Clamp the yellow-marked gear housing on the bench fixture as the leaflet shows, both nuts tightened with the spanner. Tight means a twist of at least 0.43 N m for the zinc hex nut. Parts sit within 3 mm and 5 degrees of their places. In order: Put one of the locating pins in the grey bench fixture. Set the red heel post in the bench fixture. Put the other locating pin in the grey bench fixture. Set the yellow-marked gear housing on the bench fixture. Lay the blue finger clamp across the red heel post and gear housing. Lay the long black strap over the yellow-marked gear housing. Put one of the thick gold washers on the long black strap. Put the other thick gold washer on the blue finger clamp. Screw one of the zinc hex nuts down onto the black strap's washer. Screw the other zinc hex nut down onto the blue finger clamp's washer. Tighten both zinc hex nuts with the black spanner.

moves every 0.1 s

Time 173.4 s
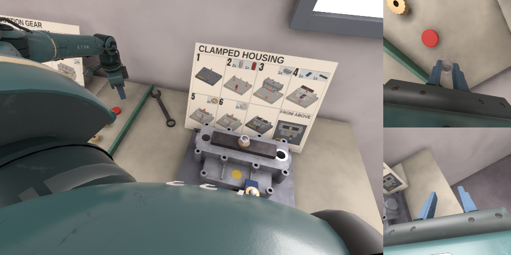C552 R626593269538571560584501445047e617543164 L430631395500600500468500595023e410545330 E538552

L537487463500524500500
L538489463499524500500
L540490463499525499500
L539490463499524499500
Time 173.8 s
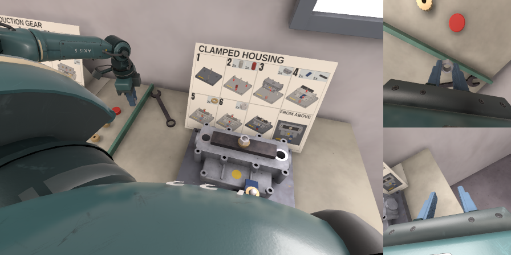C552 R626593269538571560584501445047e617543164 L446626380500600501503499600023e404541325 E538552

L538490462499524500500
L538490463500525500500
L539490463500525499500
L538490463499524500500
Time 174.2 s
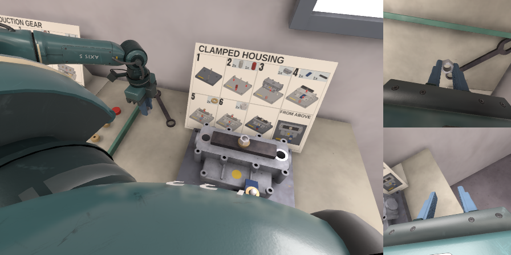C552 R626593269538571560584501445047e617543164 L463622364500600501538499592023e404541325 E538552

L538490463499524500500
L538490464500524499500
L538490464500524499500e515504513
L538490464500524500500
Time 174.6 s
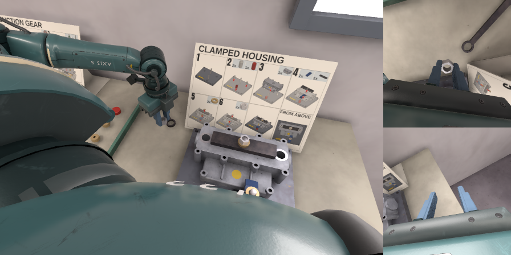C552 R626593269538571560584501445047e617543164 L479618348500600501568499573023e409543329 E538552

L538490464500523500500
L538492463499519500500
L538492463499516500500
L538493464500514500500
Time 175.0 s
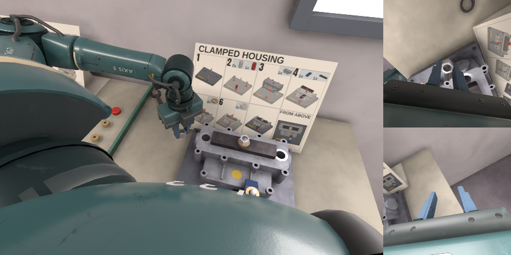C552 R626593269538571560584501445047e617543164 L495614332500600501587500550023e422547337 E538552

L539494463500513499500e545511518
L539494464500512499500e550509516
L538493464500511500500e553507514
L539494463499511500500
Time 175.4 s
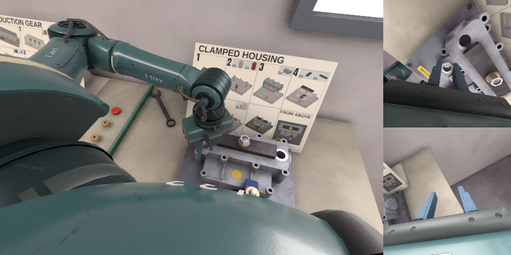C552 R626593269538571559584501445047e617543164 L512611317500600502594500533023e443551344 E538552

L539494463499512500500
L539494463500512500500
L538494464500511499500
L538494464500511499500
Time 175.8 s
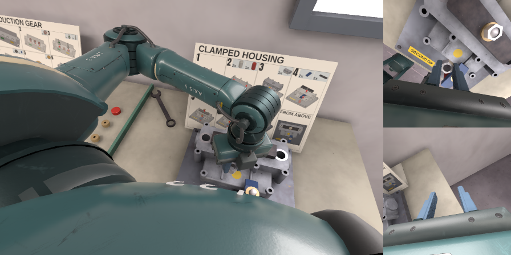C552 R626593269538571559584501445047e617543164 L528609301500600501599500517023e468555344 E538552

L535496467500511500500
L524504477499508500500
L513511488499504499500
L504510496
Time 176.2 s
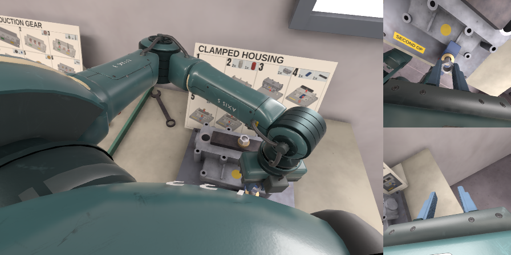C552 R626593269538571560584501445047e617543164 L539610291500600501600500505023e483558340 E538552

L501504499
L500500499500500500500
hold
L500501500
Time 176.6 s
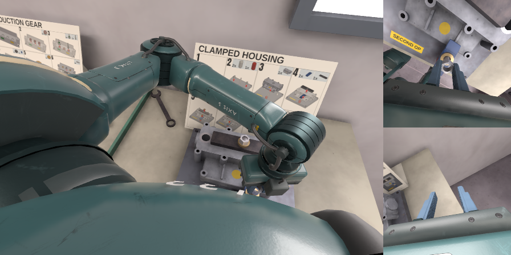C552 R626593269538571560584501445047e617543164 L539611290501600501600499505023e483558340 E538552

L500505499500500501500
L499509498
L499509498
L500507499
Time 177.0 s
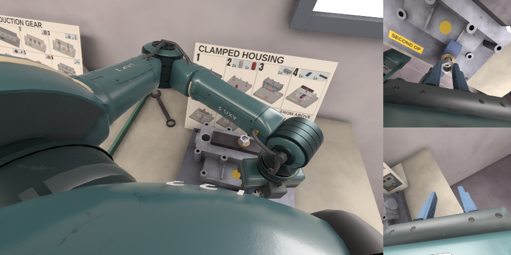C552 R626593269538571560584501445047e617543164 L539614290500600501600500505023e484560339 E538552

L500506500
L500508500e500500500
hold
L500508501
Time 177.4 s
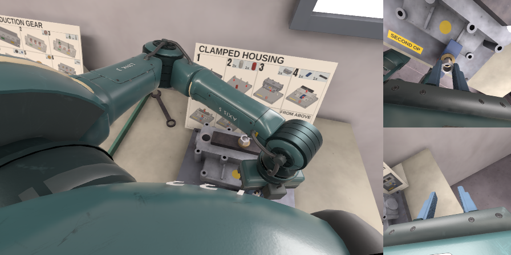C552 R626593269538571560584501445047e618543164 L540614290500600501600500505023e484559340 E538552

hold
hold
L500503501
L500498501
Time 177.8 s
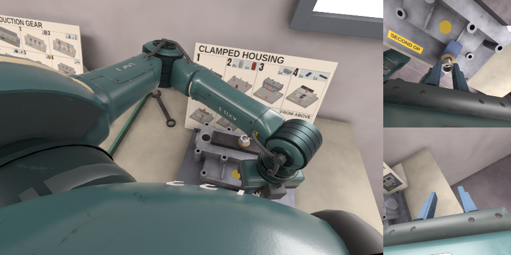C552 R626593269538571560584501445047e617543164 L539614290500600501600500505023e484559339 E538552

L500493501
L500489500
hold
L500497500
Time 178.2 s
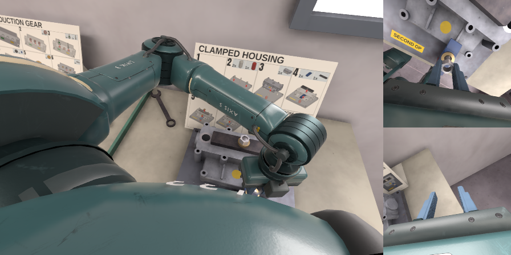C552 R626593269538571560584501445047e617543164 L539611290500600501600500505023e484558340 E538552

hold
hold
L501503500497500500500
L501506500494500500500
L500508501494500500500
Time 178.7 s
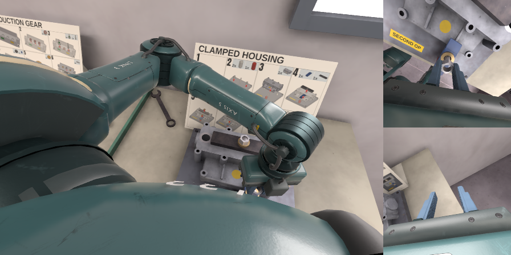C552 R626593269538571560584501445047e617543164 L540612290500600496600501505023e483559340 E538552

L500509500
L500509500499500500500
L500508499
L501506499499500499500
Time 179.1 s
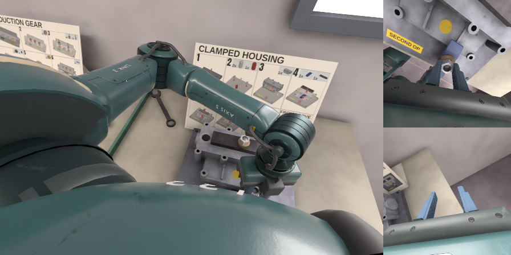C552 R626593269538571560584501445047e617543164 L539616290500600494600501505023e481561340 E538552

hold
hold
L501504499499522498500
L501504499499544497500
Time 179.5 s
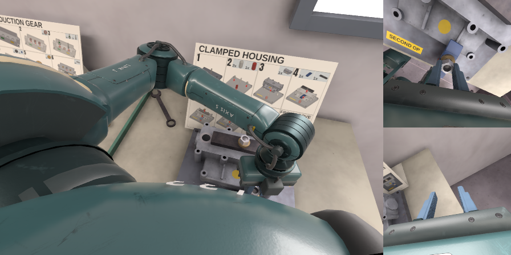C552 R626593269538571560584501445047e618543164 L540616290500600493600500493023e481560340 E538552

L501504499499554496500
L501504499499555495500
L501503498499555494500
L502503498499555494500
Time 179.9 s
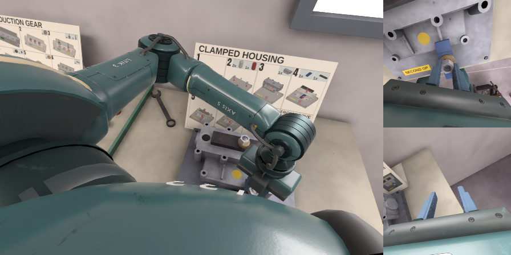C552 R626593269538571560584501445047e617543164 L539616290499600494566496425023e482556341 E538552

L502503498499555495500
L501503498498555495500e501490502
L501503498498555495500
L501503498498555495500
